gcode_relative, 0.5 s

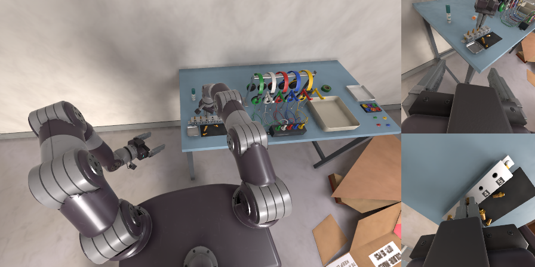R 630 -167 60, 11 -1 -99, -66 -75 -7, 7. L 444 138 148, 56 -69 -45, -79 -62 -3, 94. Camera 12 -12 842, 53 -10 -84, -18 -98 0

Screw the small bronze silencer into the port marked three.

T1 G91 G1 X-0.3 Y0.4 Z0.0 A4.9 B3.5 C-61.0 S0.3
T2 G91 G1 X0.0 Y0.1 Z0.0
